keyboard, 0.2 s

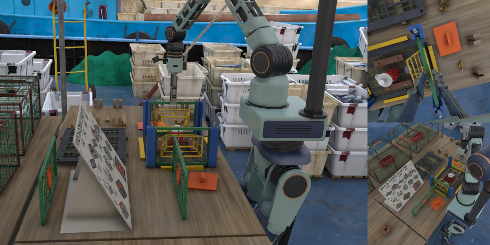R -24 513 1930, 0 100 0, -12 0 99, 21. Base. Camera 681, 1 31 95, 100 -4 0

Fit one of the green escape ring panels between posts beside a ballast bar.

> r22 s33 e4
